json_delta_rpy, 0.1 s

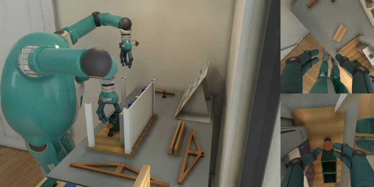R 281 -169 82, 0 1 -100, -91 41 1, 30, tips 0 -24 145, 12 24 146, -12 23 146. L 389 231 243, 1 0 -100, 39 -92 0, 42, tips 0 30 146, 12 -29 146, -12 -29 146. Base. Camera 317 -1167 584, 10 93 -35, 99 -11 -1

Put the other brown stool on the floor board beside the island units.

{"right": {"position": {"x": 1.7, "y": -5.3, "z": 22.2}, "grip": 0.32}, "left": {"position": {"x": 1.3, "y": -5.5, "z": -0.8}, "rotation": {"roll": 0.1, "pitch": 0.0, "yaw": 7.7}}}
